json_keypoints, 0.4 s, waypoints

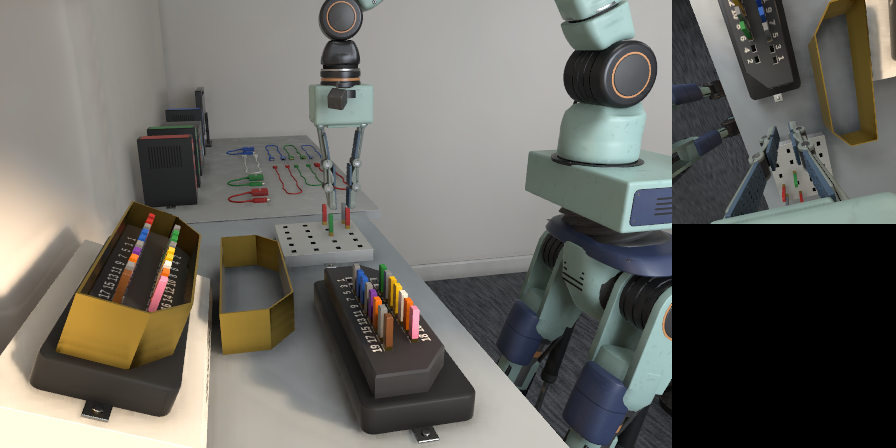R 485 -36 160, 0 1 -100, 100 -1 0, 20. Base. Camera 675 810 394, -20 -93 -31, -98 21 -1
{"arm": {"points": [485.0, -37.4, 279.8, 465.4, -35.7, 159.8, 505.3, -36.2, 159.9]}, "base": [0.0, 0.0, 0.000]}

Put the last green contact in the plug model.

{"arm": {"points": [468.9, -199.9, 259.5, 449.3, -199.3, 139.4, 489.3, -199.8, 139.6]}, "base": [-0.1, 0.0, 0.000]}
